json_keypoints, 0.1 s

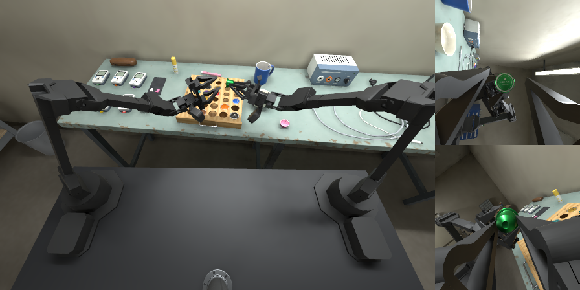R 416 -48 1061, 35 93 11, 88 -28 -39, 27. L 429 13 1055, 41 -88 24, -16 19 97, 53. Camera -137 1 1493, 55 1 -84, 1 -100 0
{"right": {"points": [374.5, -159.6, 1047.8, 395.6, -41.3, 1070.3, 436.5, -54.3, 1052.2]}, "left": {"points": [379.2, 118.4, 1026.3, 422.8, 20.0, 1090.6, 434.3, 5.9, 1019.8]}}

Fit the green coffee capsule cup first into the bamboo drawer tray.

{"right": {"points": [374.6, -159.8, 1047.7, 397.5, -42.1, 1069.3, 434.6, -53.9, 1052.9]}, "left": {"points": [376.8, 109.3, 1028.1, 420.4, 10.9, 1092.5, 432.0, -3.2, 1021.7]}}
